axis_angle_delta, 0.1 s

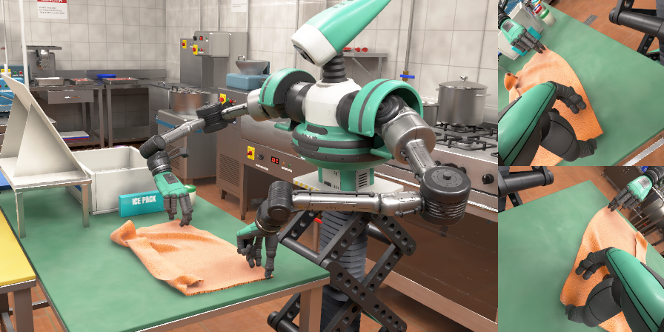R 427 -210 22, -1 0 -100, -16 99 1, 50, tips 15 15 125, 24 79 125, 6 80 126, -10 40 66, -21 39 59. L 398 183 22, -1 1 -100, 13 99 1, 50, tips 15 -14 124, 23 -79 125, 6 -79 125, -10 -40 66, -21 -39 59. Base. Camera 1044 1118 548, -53 -82 -24, -84 54 3

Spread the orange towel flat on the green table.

right position: 0.0 0.0 -0.9; rotation: 0.11 -0.98 0.15 0.1; gripper: 5.0; thumb: 0.0 0.0 0.0; index: 0.0 0.0 0.1; middle: 0.0 0.1 0.0; ring: 0.0 0.0 0.0; little: 0.0 0.0 -0.1
left position: 0.0 0.0 -0.9; rotation: -0.89 -0.41 -0.20 0.1; gripper: 5.0; thumb: 0.0 0.0 0.0; index: 0.0 0.0 0.0; middle: 0.0 0.0 0.0; ring: 0.0 0.0 0.0; little: 0.1 0.0 0.0
base: 0.0 0.0 0.0
